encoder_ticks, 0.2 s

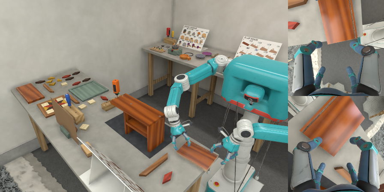R joints 67 37 -63 58 98 -73 24, 575 -176 76, -3 41 -91, 100 6 -1, 92, tips 0 -53 123, 52 0 123, 0 52 123, -52 0 123. L joints 75 32 -69 79 -96 70 -85, 534 51 128, 10 -31 -95, -82 -57 10, 91, tips 0 52 123, 52 0 123, 0 -52 123, -52 0 123. Torso joints 490. Base. Camera 1349 330 967, -58 -62 -52, -72 69 -2
2806,2467,1331,2703,3164,1217,2319,92,0,-53,123,52,0,123,0,52,123,-52,0,123,2899,2414,1268,2944,956,2845,1080,91,0,52,123,52,0,123,0,-52,123,-52,0,123,490,0,0,2048

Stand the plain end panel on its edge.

2806,2467,1331,2704,3163,1217,2316,92,0,-53,123,52,0,123,0,53,123,-53,0,123,2893,2330,1273,2793,990,2810,785,91,0,52,123,52,0,123,0,-52,123,-53,0,123,490,0,0,2048
